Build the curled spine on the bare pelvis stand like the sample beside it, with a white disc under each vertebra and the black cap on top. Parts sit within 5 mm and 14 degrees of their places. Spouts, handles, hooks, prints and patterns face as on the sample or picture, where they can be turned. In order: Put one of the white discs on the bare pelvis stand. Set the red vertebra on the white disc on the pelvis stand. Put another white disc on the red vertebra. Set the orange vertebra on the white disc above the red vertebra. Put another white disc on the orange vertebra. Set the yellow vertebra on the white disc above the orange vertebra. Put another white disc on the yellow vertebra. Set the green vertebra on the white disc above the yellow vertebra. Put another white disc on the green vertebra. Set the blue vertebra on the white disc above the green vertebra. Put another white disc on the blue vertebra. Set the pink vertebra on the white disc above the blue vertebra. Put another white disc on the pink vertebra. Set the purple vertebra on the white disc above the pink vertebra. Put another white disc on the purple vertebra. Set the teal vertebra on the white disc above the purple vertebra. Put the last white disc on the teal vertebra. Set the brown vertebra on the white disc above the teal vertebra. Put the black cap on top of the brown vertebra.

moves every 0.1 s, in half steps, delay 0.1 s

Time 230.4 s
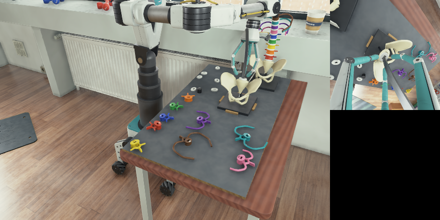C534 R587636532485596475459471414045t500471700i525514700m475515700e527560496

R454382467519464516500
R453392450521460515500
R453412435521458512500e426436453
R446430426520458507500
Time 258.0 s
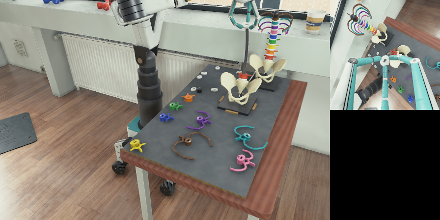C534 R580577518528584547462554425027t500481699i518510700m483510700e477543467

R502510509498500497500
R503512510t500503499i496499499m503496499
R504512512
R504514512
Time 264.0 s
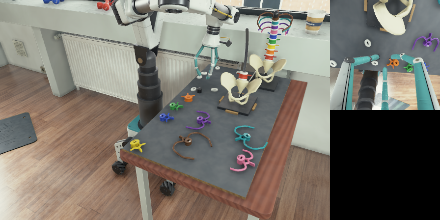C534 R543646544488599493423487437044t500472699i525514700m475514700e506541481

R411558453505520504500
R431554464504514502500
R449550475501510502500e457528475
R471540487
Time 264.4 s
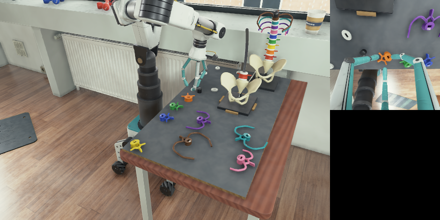C534 R528656536487599499417488446044t500472699i525514700m475514700e491548471

R485528493
R496512498500502500500
hold
R500500503
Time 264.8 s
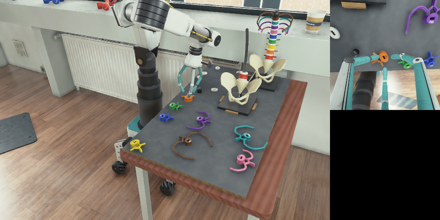C534 R524662534486599499415488448044t500472699i525514700m475514700e489550470

hold
hold
hold
R500502503
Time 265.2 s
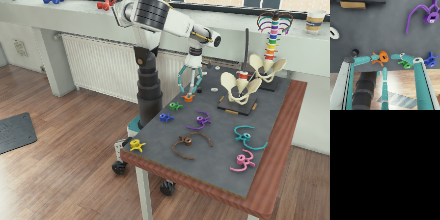C534 R524662534486599500415488449044t500472699i525514700m475514700e489551470

R501508504500498500500
R501520504
R501528504e506528498
R501530504e501540494
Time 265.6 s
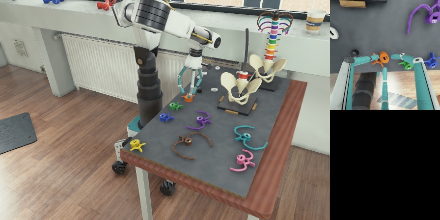C534 R524665534486599500415488448044t500472699i525514700m475514700e490551470

R501526504e498542494
R501518502e492530493
R498512501
R498506501
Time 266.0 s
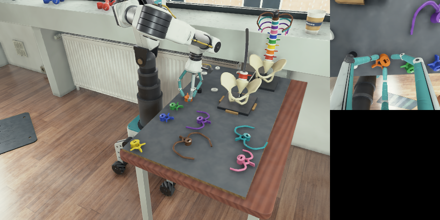C534 R524669535486599500416488448044t500472699i525514700m475514700e490557469

hold
R500500503
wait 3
Rt500503500i497498499m504498499
Rt500505500i495497499m506497499
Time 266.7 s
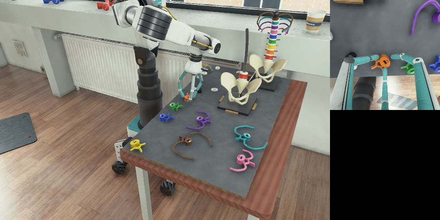C534 R524670535486599500416488448044t500472699i525514700m475514700e490558469

Ri495498500
Rt500505500i496498500m504498500
Rt500501500i496498500m499500500
Rt500499500i496498500m499500500
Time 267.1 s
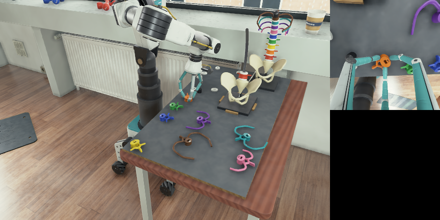C534 R524670535486599500416488448033t500477700i519511699m480512699e490558469

Rt500504499i496498499m505497499
Rt500510497i493495497m511494497
Ri492495497m511494497
Rt500508498i491494497m509494497
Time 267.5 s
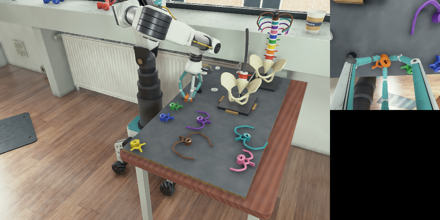C534 R524670535486599500416488448031t500478699i518511699m481512699e490558469

hold
hold
R500488503
R501476502
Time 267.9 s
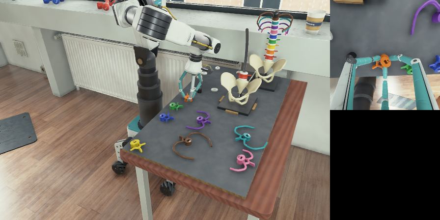C534 R524670535486599500416488448030t500478699i518511699m481511699e490558469

R503452500
R508430497502502499500
R520404490505506496500t500508498i491493497m509493497
R533388484508512494500
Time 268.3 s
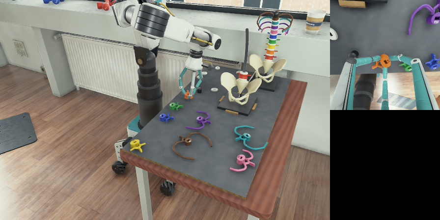C534 R525664534486599500415488448030t500478699i518511699m481511699e488555468

R542380476512516493500i490492496m510493497
R550378473515518494500e428464486
R555380470517520493500t500509497m511492496
R558378470517520493500t500511497i488492496m512492496
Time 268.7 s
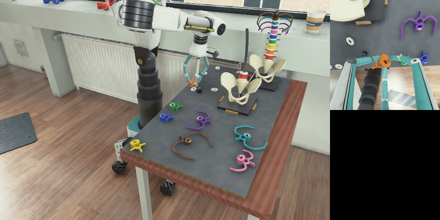C534 R531645531490599507411495454030t500478699i518510699m481511699e477549466

R558380470517520493500
R559380469518520494500
R559382469518522494500i488491496m513491496e476482501
R561382468518522494500e484482502
